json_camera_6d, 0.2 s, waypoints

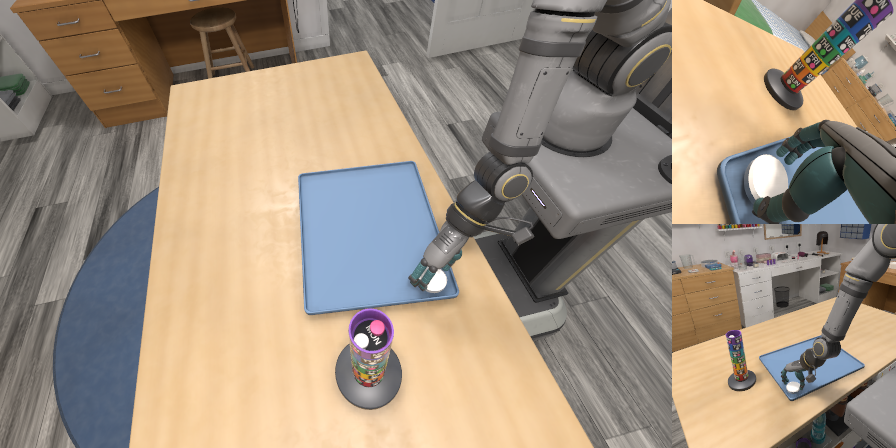R 181 95 626, 6 59 81, -83 48 -28, 49, tips 13 8 104, 20 69 105, 5 70 105. Base. Camera 606, -6 -59 -81
{"arm": {"position": [0.181, 0.095, 0.626], "rotation": [0.549, 0.657, -0.517, -0.834, 0.475, -0.282], "gripper": 0.049, "thumb": [0.013, 0.008, 0.104], "index": [0.020, 0.069, 0.105], "middle": [0.005, 0.070, 0.105]}, "base": [0.000, 0.000, 0.000]}

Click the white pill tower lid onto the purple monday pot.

{"arm": {"position": [0.182, 0.102, 0.636], "rotation": [0.535, 0.666, -0.520, -0.843, 0.463, -0.274], "gripper": 0.032, "thumb": [0.013, 0.013, 0.104], "index": [0.020, 0.064, 0.105], "middle": [0.005, 0.065, 0.105]}, "base": [0.000, 0.000, 0.000]}
